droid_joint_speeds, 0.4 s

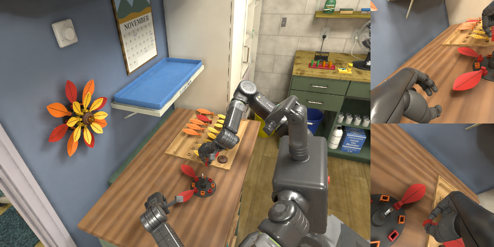R joints 131 20 -105 120 76 -90 106, 460 -48 81, -1 -11 -99, 99 -16 1, 0, tips 15 37 124, 16 58 125, 7 45 62, -10 43 56, -22 42 51. L joints 66 63 -39 100 102 -65 -6, 534 249 63, -8 -37 -93, -78 60 -17, 26, tips 15 -26 124, 24 -68 126, 6 -67 125, -10 -40 66, -21 -39 60. Torso joints 146. Base. Camera 145 752 920, 38 -73 -57, -90 -42 -6

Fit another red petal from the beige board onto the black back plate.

[-0.09, -0.54, 0.06, -0.25, 0.31, -0.36, 0.75, 1.00, 0.000, 0.000, 0.000, 0.000, 0.000, 0.000, 0.000, 0.000, 0.000, 0.000, 0.000, 0.000, 0.000, 0.000, 0.000, 0.01, 0.00, 0.00, 0.00, -0.01, 0.00, 0.01, 0.72, 0.000, 0.000, 0.000, 0.000, 0.000, 0.000, 0.000, 0.000, 0.000, 0.000, 0.000, 0.000, 0.000, 0.000, 0.000, 0.000, 0.000, 0.000, 0.000]
